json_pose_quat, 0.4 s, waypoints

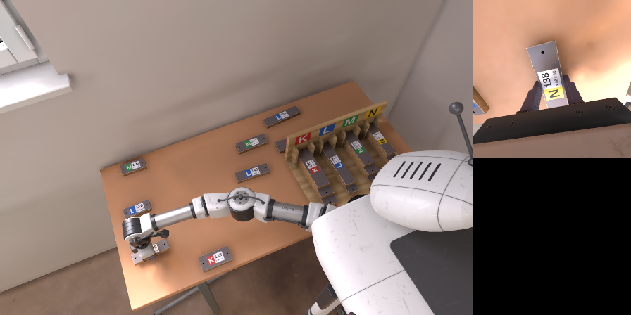R 540 633 29, 0 1 -100, -100 -8 0, 41. Base. Camera 11 432 1322, 51 -17 -84, -38 -93 -5
{"arm": {"position": [0.540, 0.633, 0.029], "rotation": [0.003, -0.734, 0.680, 0.003], "gripper": 0.041}, "base": [0.000, 0.000, 0.000]}

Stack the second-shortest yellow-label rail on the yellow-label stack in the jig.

{"arm": {"position": [0.542, 0.585, 0.058], "rotation": [0.001, -0.787, 0.618, 0.001], "gripper": 0.032}}
